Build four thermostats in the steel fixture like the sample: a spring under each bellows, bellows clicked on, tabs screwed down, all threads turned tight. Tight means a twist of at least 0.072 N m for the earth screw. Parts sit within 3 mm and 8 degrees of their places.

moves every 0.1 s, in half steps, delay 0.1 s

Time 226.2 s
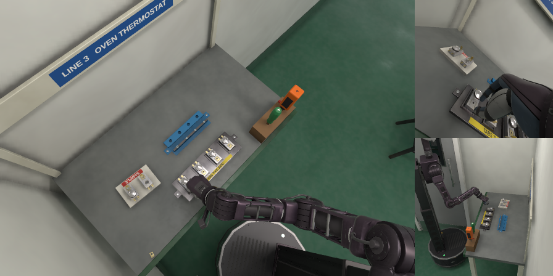C572 R502728274495600504429494571006t513526605i513552606m506537562r492534555l482532550e588698254

R434508394497482499500
R435508391497482499500
R436508393498480496500
R434510394498480496500
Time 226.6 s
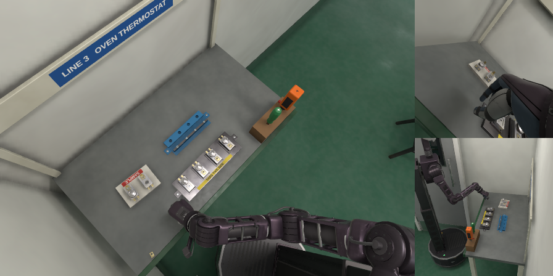C572 R488730253497600502421496561006t513526605i513552606m506537562r492533555l482532550e575698244

R433514392499480498500e432472473
R439520398499482498500e429464496
R448526414499484498500e430460507
R459530433497488499500e441464501
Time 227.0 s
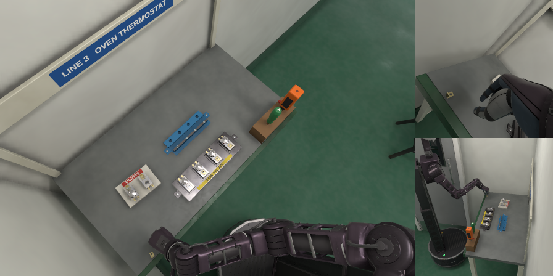C572 R476732234499600501414498551006t513526605i513552606m506537562r492533555l482532550e561692238

R474530455497492499500e457472498
R485524474e473482499
R494518487e485488501
R498512496e491494504
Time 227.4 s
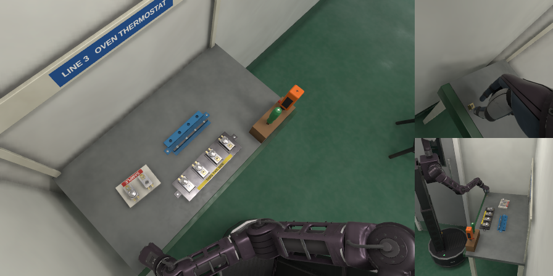C572 R468739222500600500410500544006t513526605i513552606m506537562r492533555l482532550e552686238

R499508498e494494507
Re495496509
R502502499
hold
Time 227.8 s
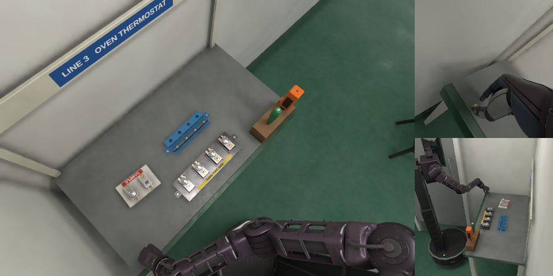C572 R468741221500600500410500544006t513526605i513552606m506537562r492533555l482532550e550685239

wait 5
R502500499
hold
hold
hold
R502512499500498500500
R504522500
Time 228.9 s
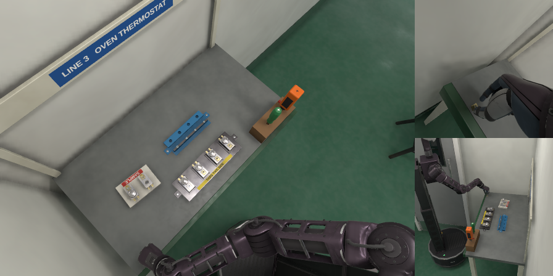C572 R468741221500600500410500544006t513526605i513552606m506537562r492533555l482532550e550685239

R504524498e496494500
R501516497e492492502
R499510498e490492502
R502506499e495496503
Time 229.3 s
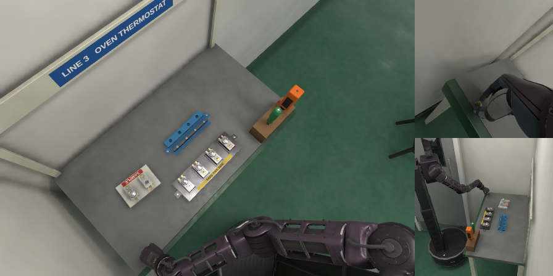C572 R468745221500600500410500543006t513526605i513552606m506537562r492533555l482532550e549684239

Re498498505
R502500499
hold
hold
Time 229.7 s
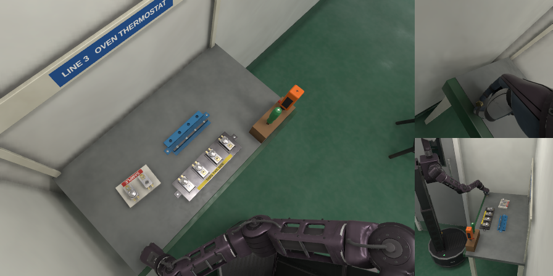C572 R468746221500600500410500544006t513526605i513552606m506537562r492533555l482532550e549683240

Rt499507499i500495500
R499500498502500499500
Ri501494500
Rt500504500i501494500
R502498499t501503500i501494499
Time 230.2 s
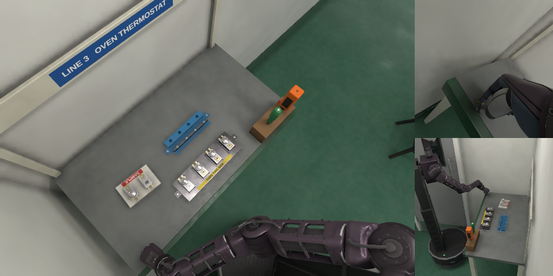C572 R468746221500600500410500544000t512532604i514547606m506537562r492533555l482532550e548683239

Rt500504500
Rt500502499
Rt500504499i500496499m500500499r500500498l501501499
R504488503i501495499m500500498l501501498
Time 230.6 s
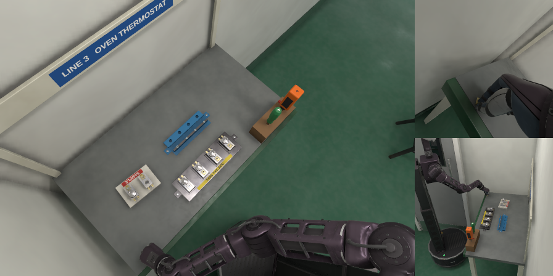C572 R468746221500600500410500544000t512533605i514544606m506537562r492533555l482532550e549683239

R509470514500504500500m500500497r500500498
R522454538500510500500r500501498l500500498
R540450570500516500500
R553454594500520500500
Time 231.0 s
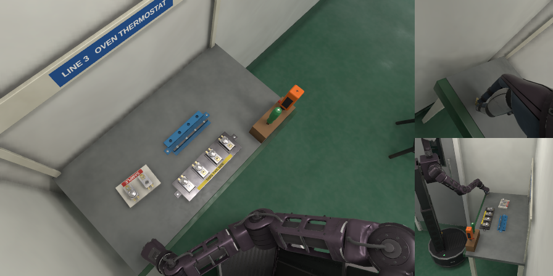C572 R470741225500600500411500546000t512533605i514543606m506537559r492534553l482533548e551685244

R562462608500522500500e557512588
R558470599500522500500e552506577
R547480580500518500500e543500557
R534484563500516500500e523478567
